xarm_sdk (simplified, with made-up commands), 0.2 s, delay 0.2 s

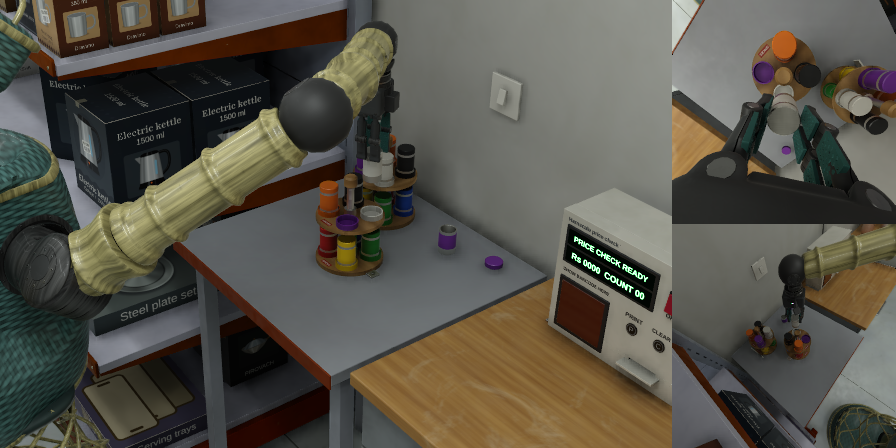R 779 -272 279, 0 0 -100, 94 35 0, 38. Base. Camera -627 -1546 1223, 61 60 -51, 70 -71 1
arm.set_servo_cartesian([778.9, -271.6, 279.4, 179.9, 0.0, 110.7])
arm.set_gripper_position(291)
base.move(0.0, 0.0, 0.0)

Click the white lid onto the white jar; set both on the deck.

arm.set_servo_cartesian([779.1, -272.8, 221.3, 180.0, 0.1, 110.7])
arm.set_gripper_position(217)
base.move(-0.1, 0.0, 0.0)
